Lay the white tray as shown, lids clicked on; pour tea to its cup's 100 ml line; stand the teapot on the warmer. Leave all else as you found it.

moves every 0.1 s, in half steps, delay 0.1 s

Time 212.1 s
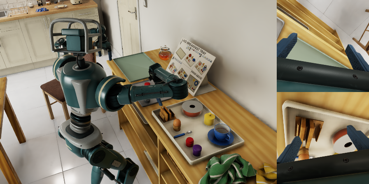C533 R528721563530595491559489580103e537658494 L425694667500600500428500570110e353660656

R465506622487482483500
R466508624487480483500
R468510624487480481500
R466514624487482481500
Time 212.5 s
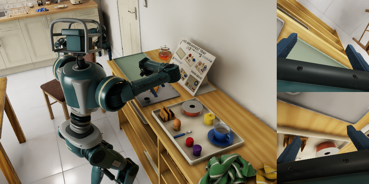C533 R521722590544589487546491588103e533656529 L425694667500600500428500570110e353660656

R467516622485482481500
R469518621482480480500
R470518617482482480500
R475516595488486485500
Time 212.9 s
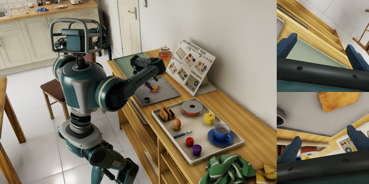C533 R514725615558580482534496594103e515659557 L425694667500600500428500570110e353660656

R482512568491488488500
R493508537
hold
hold
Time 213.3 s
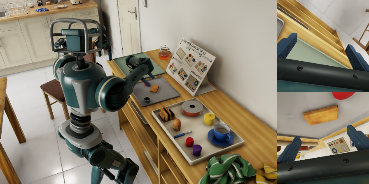C533 R510727628564574481528500596103e499665570 L425694667500600500428500570110e353660656

hold
hold
hold
R508514500
R516528500
